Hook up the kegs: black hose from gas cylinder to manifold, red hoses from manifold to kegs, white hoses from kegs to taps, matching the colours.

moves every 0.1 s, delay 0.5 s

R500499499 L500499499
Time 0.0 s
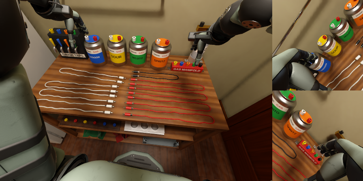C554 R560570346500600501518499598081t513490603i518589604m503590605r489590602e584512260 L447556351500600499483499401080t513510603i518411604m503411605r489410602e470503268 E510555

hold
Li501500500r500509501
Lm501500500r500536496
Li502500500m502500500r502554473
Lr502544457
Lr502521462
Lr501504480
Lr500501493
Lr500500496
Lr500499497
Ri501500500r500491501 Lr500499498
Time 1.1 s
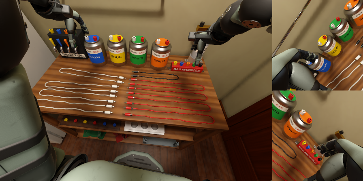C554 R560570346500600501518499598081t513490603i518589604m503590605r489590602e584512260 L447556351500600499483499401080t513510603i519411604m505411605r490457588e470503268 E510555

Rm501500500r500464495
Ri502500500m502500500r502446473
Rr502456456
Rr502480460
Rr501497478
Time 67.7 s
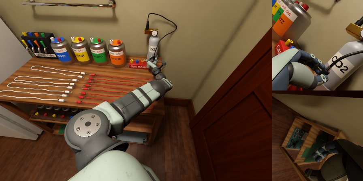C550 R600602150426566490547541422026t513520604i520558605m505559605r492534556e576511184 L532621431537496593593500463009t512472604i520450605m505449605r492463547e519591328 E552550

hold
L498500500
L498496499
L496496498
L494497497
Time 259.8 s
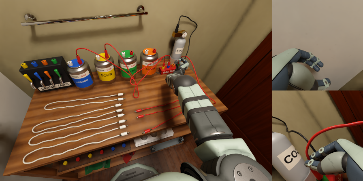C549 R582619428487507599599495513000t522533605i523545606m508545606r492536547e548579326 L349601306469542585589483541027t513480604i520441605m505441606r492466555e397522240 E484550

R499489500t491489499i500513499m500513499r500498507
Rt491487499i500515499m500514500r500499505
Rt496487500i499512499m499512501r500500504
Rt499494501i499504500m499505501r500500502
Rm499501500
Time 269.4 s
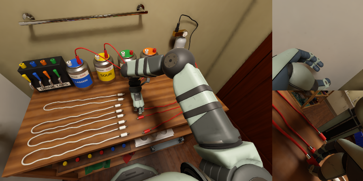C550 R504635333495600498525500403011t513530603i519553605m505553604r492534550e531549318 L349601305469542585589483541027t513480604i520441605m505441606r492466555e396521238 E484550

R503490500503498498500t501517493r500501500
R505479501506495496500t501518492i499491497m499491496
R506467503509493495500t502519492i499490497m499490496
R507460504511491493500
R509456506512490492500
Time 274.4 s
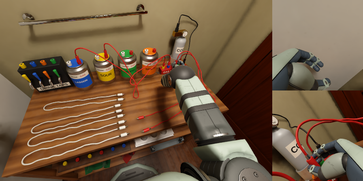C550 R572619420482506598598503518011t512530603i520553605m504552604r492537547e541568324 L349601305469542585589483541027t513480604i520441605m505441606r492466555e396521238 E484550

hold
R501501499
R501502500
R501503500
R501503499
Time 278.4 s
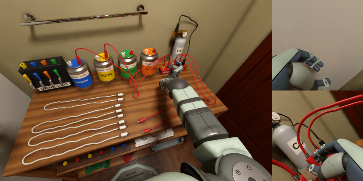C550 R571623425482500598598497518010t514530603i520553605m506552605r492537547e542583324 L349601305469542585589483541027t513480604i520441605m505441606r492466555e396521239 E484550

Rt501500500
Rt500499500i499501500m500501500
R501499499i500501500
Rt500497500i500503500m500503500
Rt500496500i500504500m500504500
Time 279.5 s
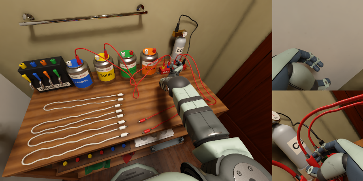C550 R571623424482502598598498518020t514525604i520558605m506557605r492537547e541581323 L349601305469542585589483541027t513480604i520441605m505441606r492466555e396521238 E484550

R501496498498500501500r500500502
hold
hold
R501494499i500499500m500499500
R502487498t500503500i500497500m500498500
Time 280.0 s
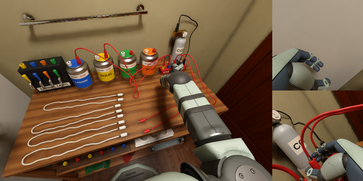C550 R571621424482508598598500518023t513522604i520558605m505557605r492534554e541575324 L349601305469542585589483541027t513480604i520441605m505441606r492466555e396521238 E484550

R502484498t499500500i500499500m500499500
R502486498
R502491499
hold
hold
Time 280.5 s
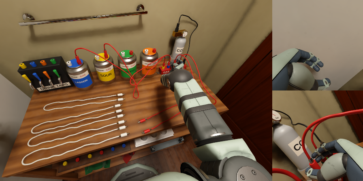C550 R571619424482508598598500518023t513522604i520557605m505557605r492534555e541572324 L349601305469542585589483541027t513480604i520441605m505441606r492466555e396521238 E484550

Ri500498500m500499500
Rt500504500i500495500m500495500
Ri500495500
Ri500494500m500495500
Rt500503501i500494500m500495500
Rt500503501i500494500m500495500
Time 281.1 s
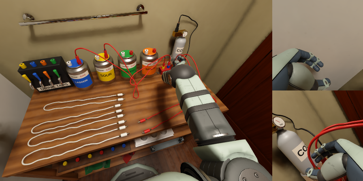C550 R572615423482508598598500518022t512522604i520556605m505556605r492534555e541567324 L349601305469542585589483541027t513480604i520441605m505441606r492466555e396521238 E484550

Rt500504500i500494500m500495500
Rt500506500i500494500m500495500
Rt500506500m500495500
Rt500506500i500495499m500500499
Rt500508499i500494498m500500499
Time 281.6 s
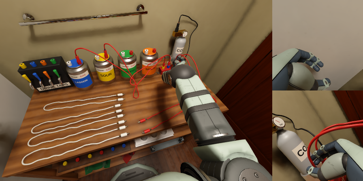C550 R572615423482508598598500518010t512526605i520548606m505549605r492534555e541567324 L349601305469542585589483541027t513480604i520441605m505441606r492466555e396521238 E484550

Rt501512496i498492497m499493497
Rt502521491i496489495m499488495r500500498
Rt503528487i494486494m498484493
Rt503528487r500500498
R499500500r500500498
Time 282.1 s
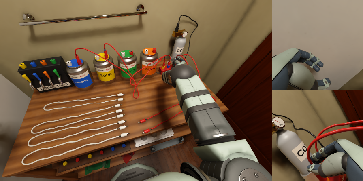C550 R572615423482508598598500518003t512530606i521544606m506546606r492534555e541567324 L349601305469542585589483541027t513480604i520441605m505441606r492466555e396521238 E484550

R498501500t501523491i495491496m497488494r500500498
R498504500t500517495i496495498m497491497r500500498e497509500
R499508499m497491496r500500498e496512500
R500512499t501518494i496493498r500500498
R500516498t501521492i496491496m498489495r500500498
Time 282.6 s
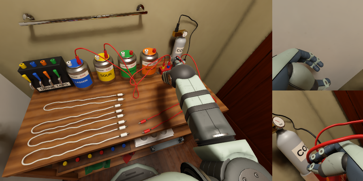C550 R572615423482509598598500518000t513530605i522540605m507544606r492534553e541567324 L348601305469542585589483541027t513480604i520441605m505441606r492466555e396521238 E484550

R501519498t502523491i496489496m498488494r500501498
R501522499t502525489i496488495m498486493r500501498
R501525499t502527488i496487494m499485492
R501528498t502530486i495487494m499484491r500501499
R501531497
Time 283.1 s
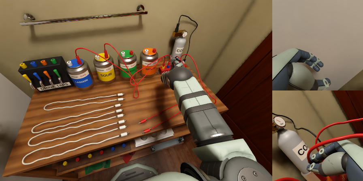C550 R572615424482507598598499518000t513530606i520541605m506545607r492534550e540570325 L349601305469542585589483541027t513480604i520441605m505441606r492466555e396521239 E484550

R501533498495500501500
R502533498
hold
hold
R500527498
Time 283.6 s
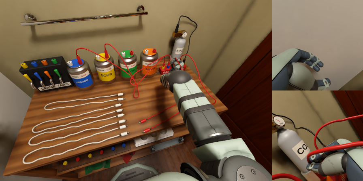C549 R572617426482504598598498518000t515531606i521540605m506546607r492536548e541574326 L349601306469541585589482541027t513480604i520441605m505441606r492466555e397522241 E484550

R500522499
R500516499
R500510500
R500505500
R499499500
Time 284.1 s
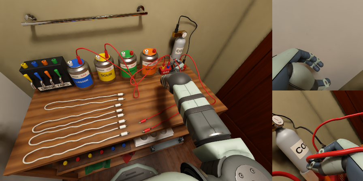C549 R572618426482504598598498518000t516532606i521540605m506547607r492536547e541576326 L349601306469541585589483541027t513480604i520441605m505441606r492466555e397522241 E484550

R499495500t501528487
R499493500t500519491i497495497m499490493r500499501
R499493500t498502497i499506500m500503497r500498505
Rt498490499i499516501m500512498
Rt499487499i500518500m500513499r500499505
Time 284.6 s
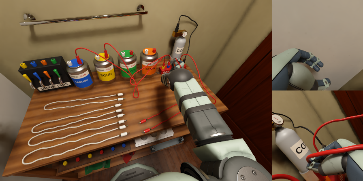C550 R572617424482508598598500518000t515532606i521540605m505546607r492536547e541572325 L349601306469542585589483541027t513480604i520441605m505441606r492466555e396521239 E484550

Rt501486500i499514500r500500504
Rt500494500i499506499m500504500r500500503
Ri499501500
hold
Rt500501500
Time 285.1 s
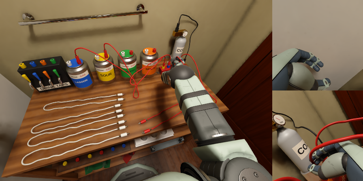C550 R571615424482509598598500518005t512531604i520546605m505550605r492534551e540568323 L348600305469542585589483541027t513480604i520441605m505441606r492466555e396521237 E484550

R501500498
hold
R501500499
hold
hold
R502499494
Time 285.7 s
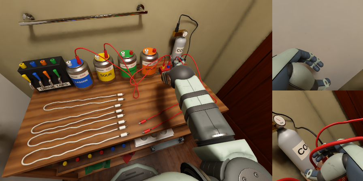C550 R571615424482509598598500518027t513519604i519559605m505559605r492534555e540568324 L349600305469542585589483541027t513480604i520441605m505441606r492466555e396521238 E484550

R503499487
R504500479
R505502473e496488498
R506505469e496490498
R506507467e498494499
R506507470
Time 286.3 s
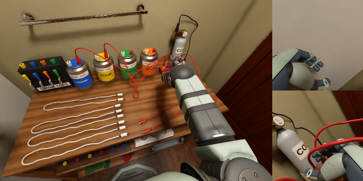C550 R572615422482509598598500518027t513520604i519559605m505559605r492534555e540567324 L349600305469542585589483541027t513480604i520441605m505441606r492466555e396521237 E484550

R506506476
R504504486
hold
hold
hold
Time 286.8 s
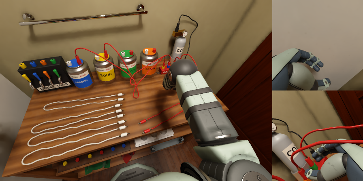C550 R574618408482509598598500518027t513520604i519559605m505559605r492534555e539561323 L349601305469542585589483541027t513480604i520441605m505441606r492466555e396521238 E484550

hold
hold
R500499499
hold
hold
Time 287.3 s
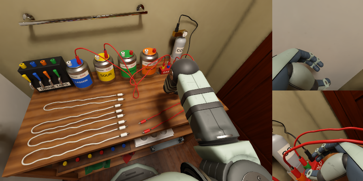C550 R575619403482509598598500518027t513520604i519559605m505559605r492534555e540560323 L349601305469542585589483541027t513480604i520441605m505441606r492466555e396521238 E484550

R494499491
R486499481
R477499471
R472497465
R469493462498501501500e479493494
R469487462496503502500e467483488
R475477468492506504500e466462479
R482469476489509506500e480445473
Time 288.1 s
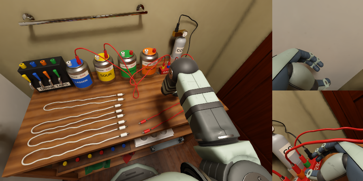C550 R571619398482509598598500518027t513520604i519559605m505559605r492534555e539559322 L348601305469542585589483541027t513480604i520441605m505441606r492466555e396521238 E484550

R487469480486510507500e498439471
R487474480485510508500
R486482479485509508500
R484487478485509508500
R483491475485509507500
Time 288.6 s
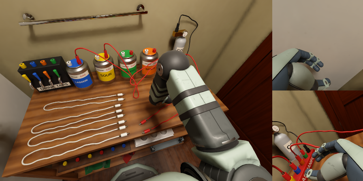C550 R557613381487517598599506512027t513520604i519559605m505559605r492534555e527550317 L349601305469542585589483541027t513480604i520441605m505441606r492466555e396521238 E484550

R482494473485510507500
R482497473486510508500
R481498473486510508500
R482498473486510507500
R481498472485510507500
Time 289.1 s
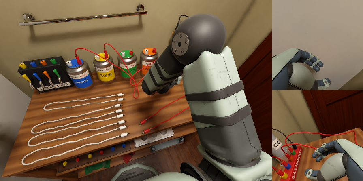C550 R549603370499541591598521492027t513520604i519559605m505559605r492534555e529524303 L348601305469542585589483541027t513480604i520441605m505441606r492466555e396521238 E484550

R481499472485510508500e507495496
R482499473485510508500e509498500
R483498473485510508500
R482498473486509507500
R481498472486510507500
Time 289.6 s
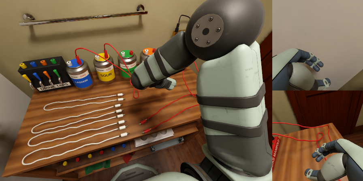C550 R539602355507564577591528469027t513520604i519559605m505559605r492534555e531516295 L349601305469542585589483541027t513480604i520441605m505441606r492466555e396521238 E484550

R482499472486510508500
R482500473485510508500
R484502474485509507500
R484505476485509507500
R485508477486510508500
